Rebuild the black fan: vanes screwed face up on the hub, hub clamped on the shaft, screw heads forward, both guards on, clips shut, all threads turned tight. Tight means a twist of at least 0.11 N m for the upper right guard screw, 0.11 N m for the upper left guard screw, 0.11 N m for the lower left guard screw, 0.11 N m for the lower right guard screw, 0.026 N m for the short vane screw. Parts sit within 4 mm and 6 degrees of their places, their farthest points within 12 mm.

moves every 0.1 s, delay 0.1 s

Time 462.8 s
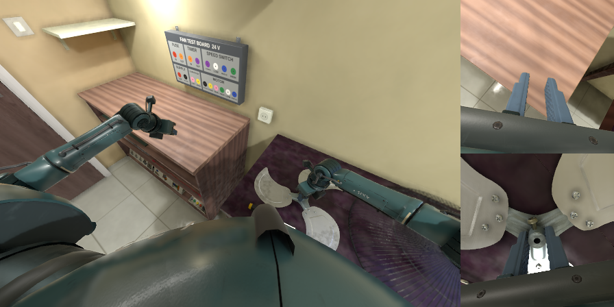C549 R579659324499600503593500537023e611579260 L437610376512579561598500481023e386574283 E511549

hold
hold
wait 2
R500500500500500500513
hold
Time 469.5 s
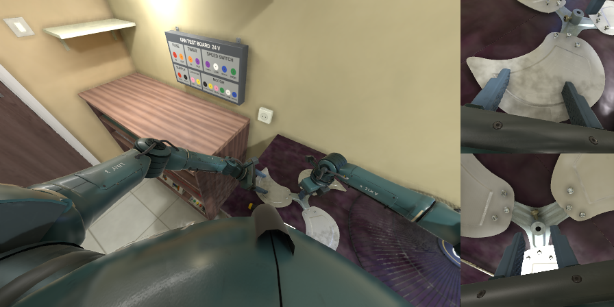C549 R579652324499600502593500537036e614576260 L540658340580560496494502400072e448577313 E511549

L497516499
hold
L496517498
hold
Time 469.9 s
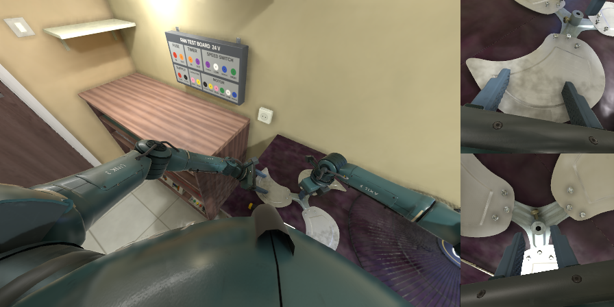C549 R579652324499600502593500537036e614576260 L541658341581559496494502400072e448578312 E511549

L495518499
L496518499
hold
hold
hold
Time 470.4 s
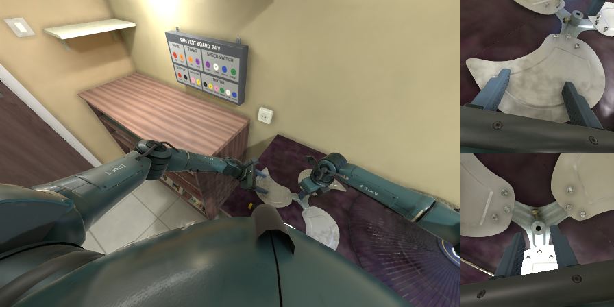C549 R579652324499600502593500537036e614576260 L541658341581559496494502400072e448578312 E511549

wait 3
R501501501500497500479
R500501497500479500500
R499502491500460499500
R498502484501450499500
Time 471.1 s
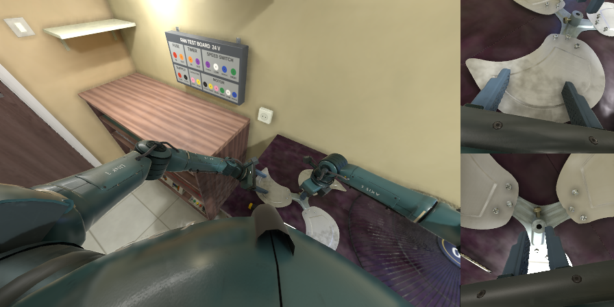C549 R579652323499600502588500548022e614576260 L541658341581559496494502400072e448578312 E511549

R497502477501448499500
R497501474501448499500
R497501475500448499500
R498501480500448499500
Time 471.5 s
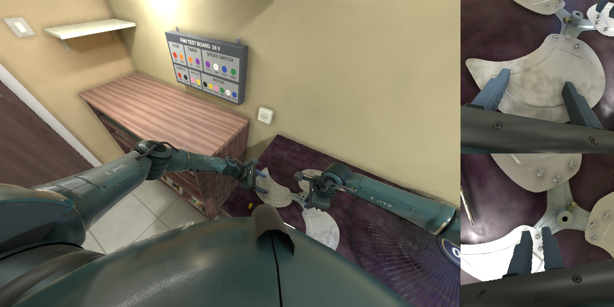C549 R577652314499600503532498595015e619572256 L541658341581559496494502400072e448578312 E511549

R499503487500448499500
R500512495500448500500
R500521499500452500500
R500517501500469500500
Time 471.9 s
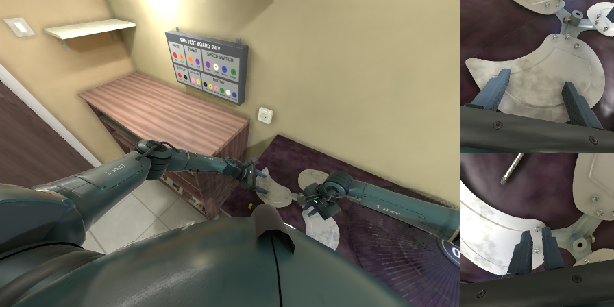C549 R577653308499600502458497591015e621569254 L541658341581559496494502400072e448578312 E511549

R500507502500488500500
hold
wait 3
R501502502500500500500
hold
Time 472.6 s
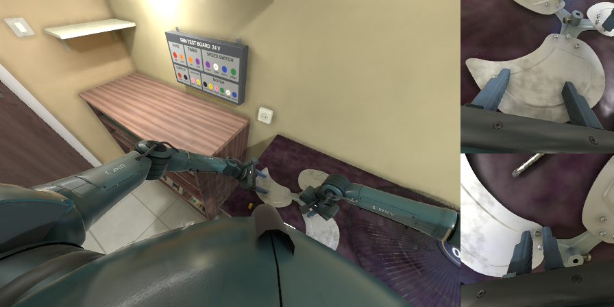C549 R577657308498600502435497576015e620570255 L541658341581559496494502400072e448578312 E511549

R500503502
R500502502
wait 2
R501502501499500500500
R502504501498500499500
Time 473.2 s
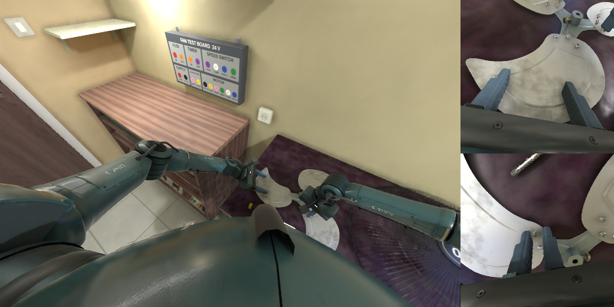C549 R577658308499600502434497576015e620570255 L541658341581559496494502400072e448578312 E511549

R502506501498500499500
R501507501
R501507501
R500507501
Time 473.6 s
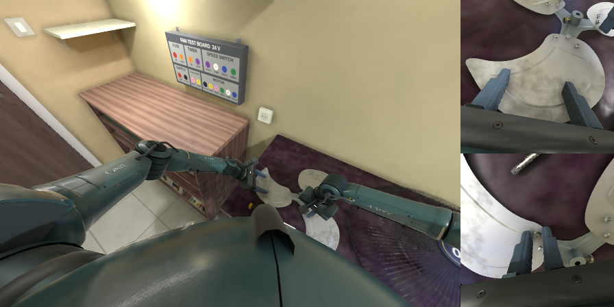C549 R577659308500600501434499576015e619571256 L541658341581559496494502400072e448578312 E511549

R500507501
R500501501
hold
R501502502
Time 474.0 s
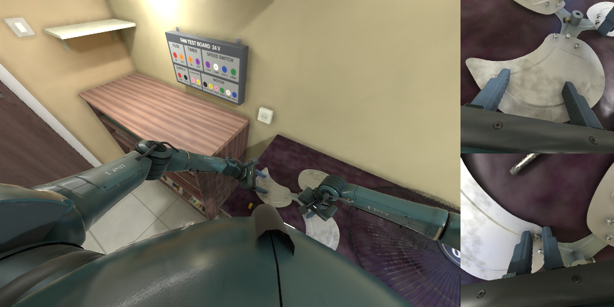C549 R577660308500600501434499576015e619572256 L541659341581559496494502400072e448578312 E511549

hold
hold
hold
R500501501499500500497
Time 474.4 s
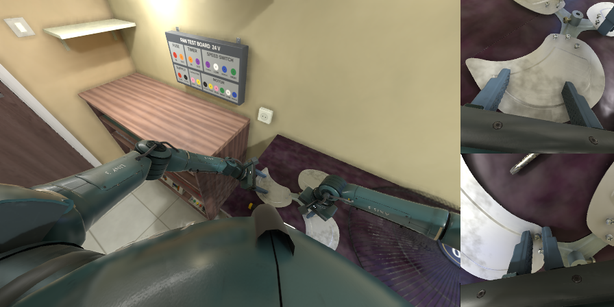C549 R577660308500600501434499576015e619572256 L541658341581559496494502400072e448578312 E511549

R497501499
R495500497
R497500497
R502501499
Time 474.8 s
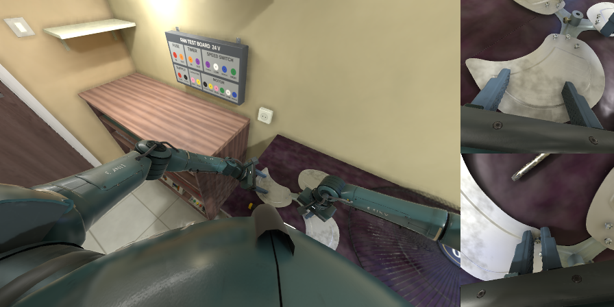C549 R576660307500600500435500576012e619572256 L541658341581559496494502400072e448578312 E511549

R508502505
R511502510500500500500
R508501510
R500501507
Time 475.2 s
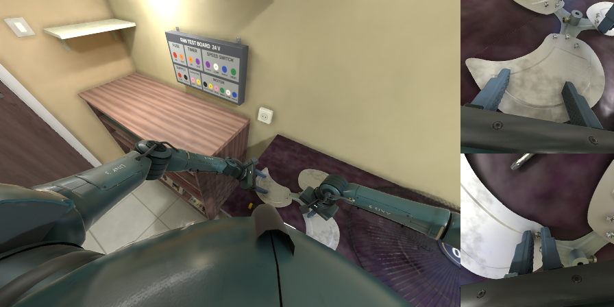C549 R579660309500600500435500576012e619571256 L541658341581559496494502400072e448578312 E511549

R492501500
R489501494
R493501492
R500501496
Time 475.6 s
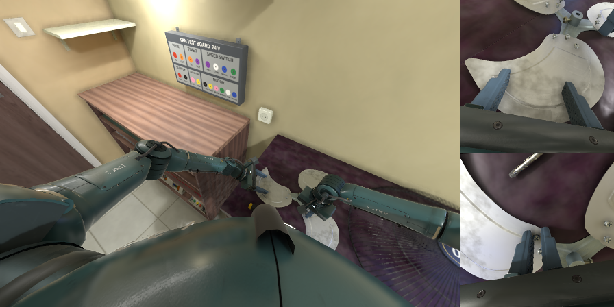C549 R576660307500600500435500576012e618572256 L541658341581559496494502400072e448578312 E511549

R509502503
R512502509
R509502510
R500502507
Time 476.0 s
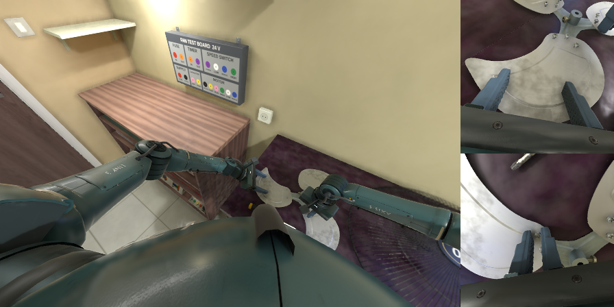C549 R579660309500600500435499576012e619571256 L541659341581559496494502400072e448578312 E511549

R492501500
R489501493
R493501492
R501501496
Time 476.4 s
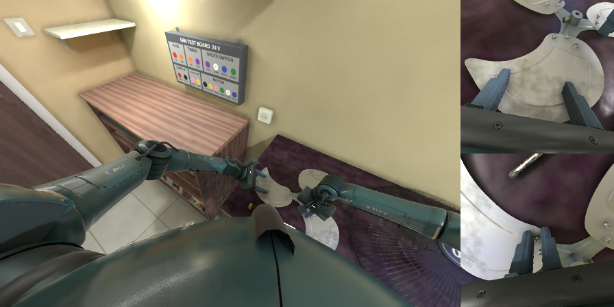C549 R576660307500600500434500576012e618572256 L541659341581559496494502400072e448578312 E511549

R509502503
R512502509
R508502510
R500501507
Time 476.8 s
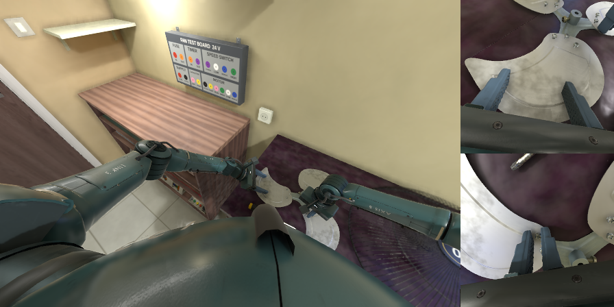C549 R579660309500600500435499576012e619571256 L541659341581559496494502400072e448578312 E511549

R492501500
R490501493
R493501492
R501501496
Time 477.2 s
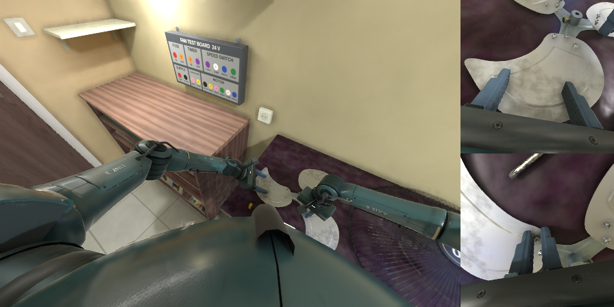C549 R576660307500600500434500576012e618572256 L541659341581559496494502400072e448578312 E511549

R509502503
R512502509
R508502510
R501502507
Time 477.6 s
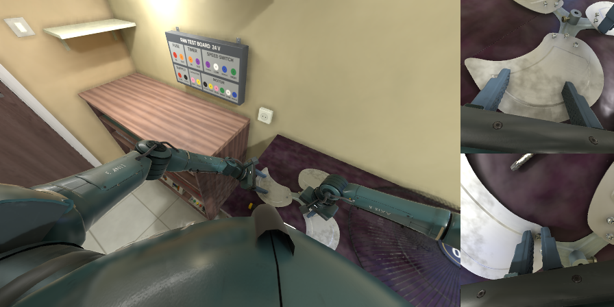C549 R579660309500600500434499576012e619571256 L541659341581559496494502400072e448578312 E511549

R493501500
R489501494
R491501493
R498501497
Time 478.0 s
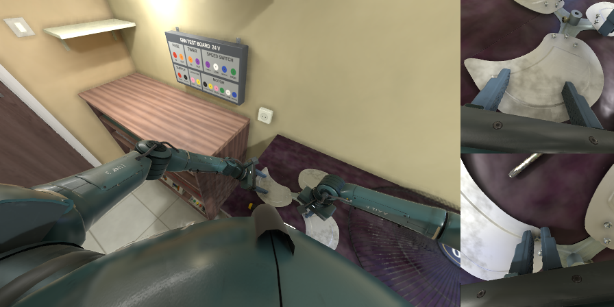C549 R576660307500600500435500576012e618572256 L541659341581559496494502400072e448578312 E511549

R505501502
R507502505
R505501505
R502501503
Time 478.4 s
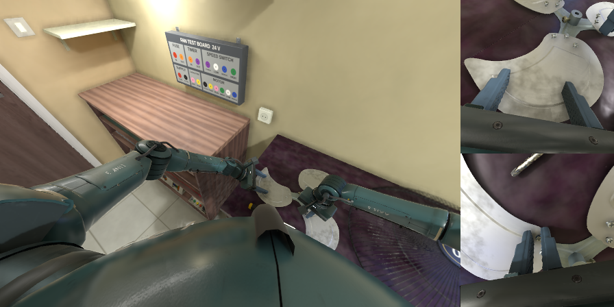C549 R577660308500600500435500576012e619572256 L541659341581559496494502400072e448578312 E511549

hold
hold
R498502499
R495503497
R497503497
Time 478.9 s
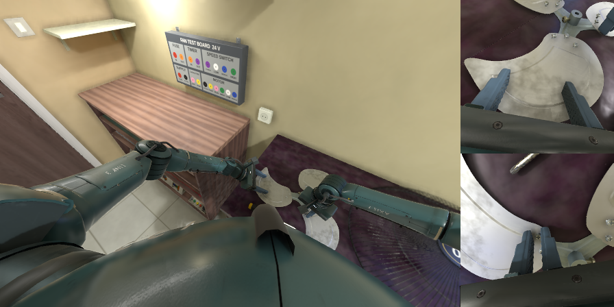C549 R577660308500600500435500576012e619572256 L541659341581559496494502400072e448578312 E511549

R501502500
R508501505
R512501510
R508501511
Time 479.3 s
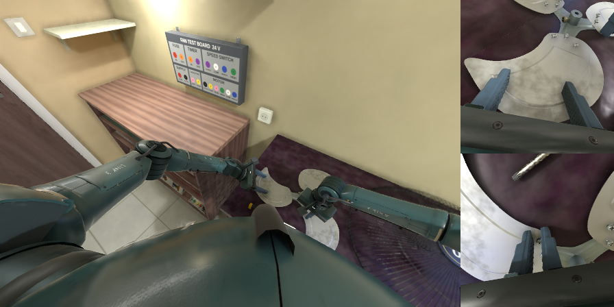C549 R577660307500600500434500575012e619572256 L541659341581559496494502400072e448578312 E511549

R500501507
R492501499
R489501493
R493502492
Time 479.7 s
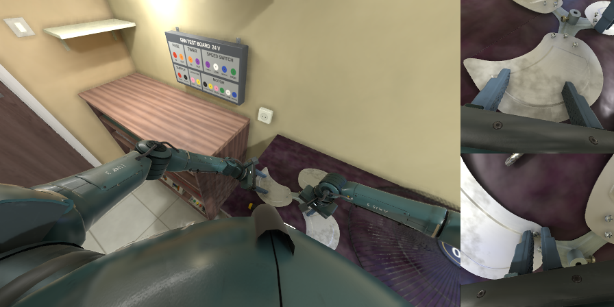C549 R578660309500600500435500576012e618572257 L541659341581559496494502400072e448578312 E511549

R501502496
R509502503
R512501509
R509501510
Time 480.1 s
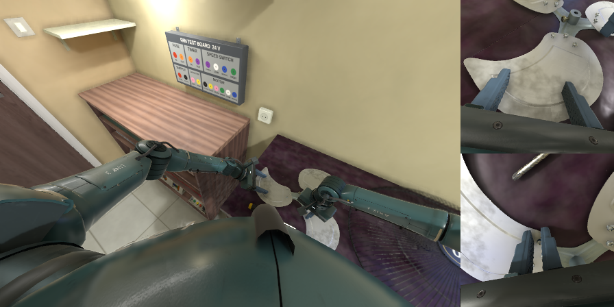C549 R577660307500600500434499575012e619572255 L541659341581559496494502400072e448578312 E511549

R501501507
R493501500
R489502494
R492502492
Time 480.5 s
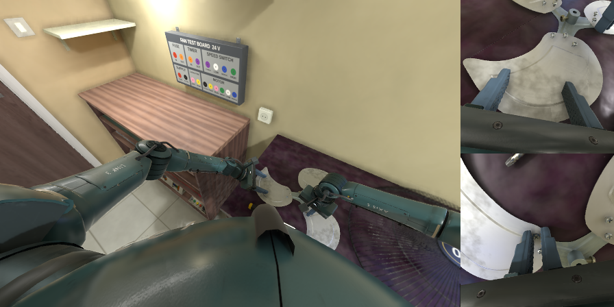C549 R578660309500600500435500576012e618572256 L541659341581559496494502400072e448578312 E511549

R500502495
R509501503
R512501510
R509501511
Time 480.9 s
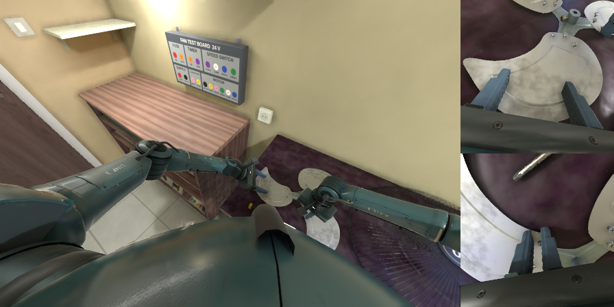C549 R576660307500600500434500575012e619572255 L541659341581559496494502400072e448578312 E511549

R501502507
R494501500
R490501494
R494502492 L495518499
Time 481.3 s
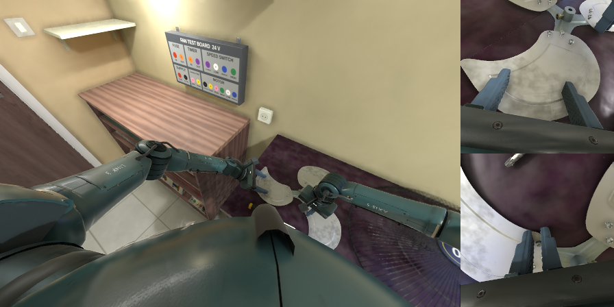C549 R578660310500600500435500576012e618572257 L541659341581559496494502400072e448578312 E511549

R501502495
R508502503
R512501510
R508501511
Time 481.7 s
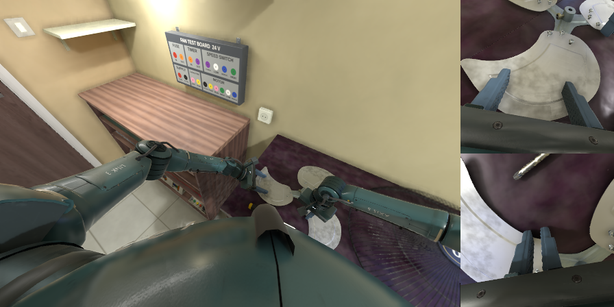C549 R577660307500600500434500576012e619572255 L541659341581559496494502400072e448578312 E511549

R499502507
R492502500
R489501494
R494501492
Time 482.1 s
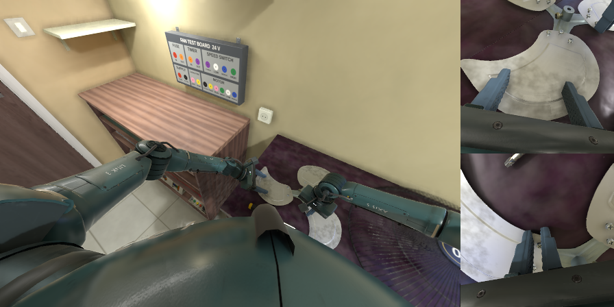C549 R578660310500600500435500576012e618572257 L541659341581559496494502400072e448578312 E511549

R502501495
R509502503
R511502510
R507501511
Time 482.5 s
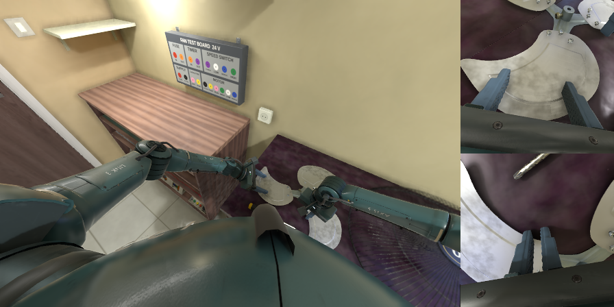C549 R577660307500600500434500576012e619572255 L540659341581559496494502400072e448578312 E511549

R500501507
R492501499
R489501494
R493502493
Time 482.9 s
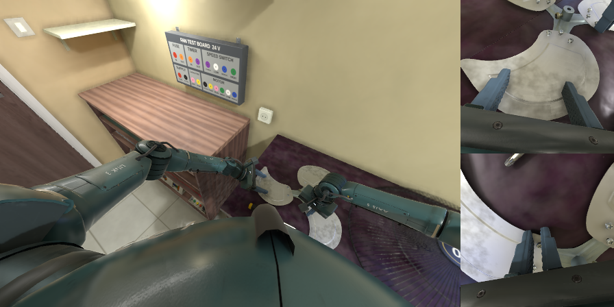C549 R578660310500600500435500576012e618572256 L541659341581559496494502400072e448578312 E511549

R500502497
R505502502
R506501505
R505501505
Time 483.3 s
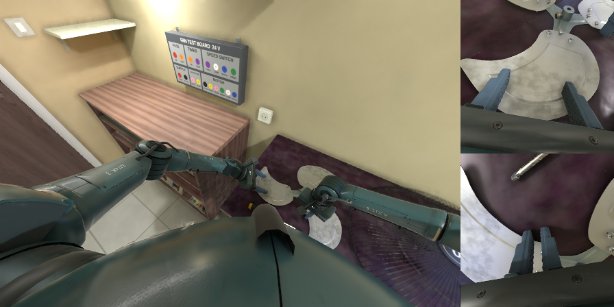C549 R576660307500600500435500576012e619572256 L541659341581559496494502400072e448578312 E511549

hold
hold
hold
R500502501
R500503501500504500495
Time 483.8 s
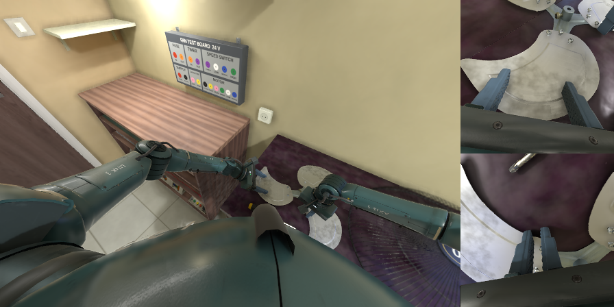C549 R577660308500600500435500576012e619572256 L541659341581559496494502400072e448578312 E511549

R500503502499522500500
R501502501499542500500
R501502501499553500500
R501502501499555500500e499505496
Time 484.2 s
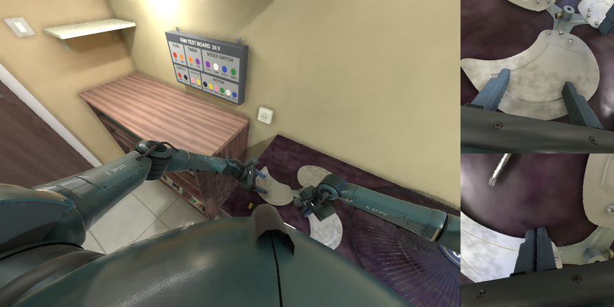C549 R577660308500600500460500592003e618573255 L541659341581559496494502400072e448578312 E511549

R501502501499555500500
R501502501499554500500
R501502501499554500500
R501502502499555500500
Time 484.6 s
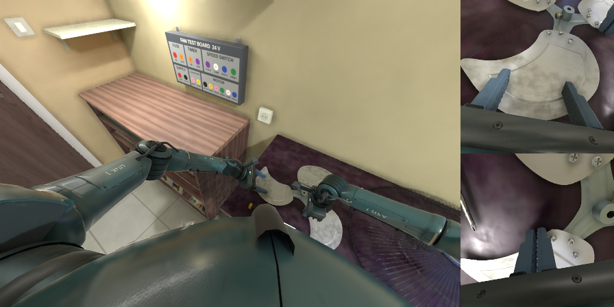C549 R577660308500600500547500588003e618576253 L541659341581559496494502400072e448578312 E511549

R500502502499556500500
R501502501499555500500
R501502501499554500500
R500502501499554500500
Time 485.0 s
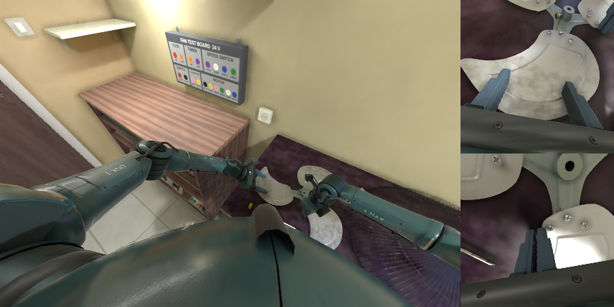C549 R577660308500600500596500528003e617580250 L541659341581559496494502400072e448578312 E511549

R500502501499555500500
R500502501499552500508
R501502501499533500500
hold
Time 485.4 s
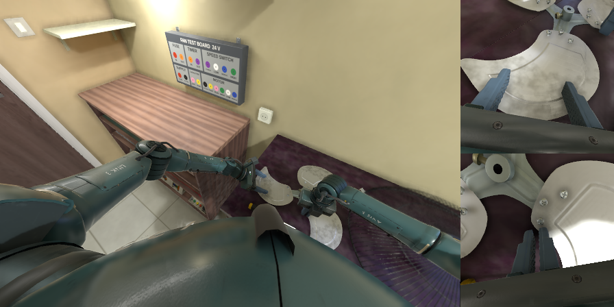C549 R577660308500600500589500455011e615584248 L541659341581559496494502400072e448578312 E511549

R501502501500502500500
hold
hold
R501502501499500500495
hold
